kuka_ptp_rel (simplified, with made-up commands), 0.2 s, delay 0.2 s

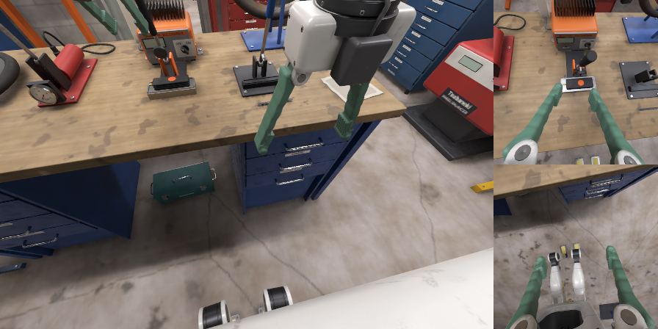R joints 167 26 -86 127 -84 41 -165, 408 -145 1042, 0 0 -100, 0 -100 0, 124. L joints 157 21 -99 80 -73 0 137, 788 152 1088, 58 -11 -81, -22 -97 -3, 57. Torso joints 277. Camera 234 -15 1254, 54 -12 -83, -21 -98 0

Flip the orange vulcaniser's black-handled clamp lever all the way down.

R: PTP_REL {A1 0.15, A2 0.01, A3 0.11, A4 0.04, A5 -0.04, A6 0.15, A7 0.08}
L: PTP_REL {A1 -0.28, A2 -5.82, A3 -4.79, A4 -10.95, A5 2.79, A6 4.11, A7 -2.51}
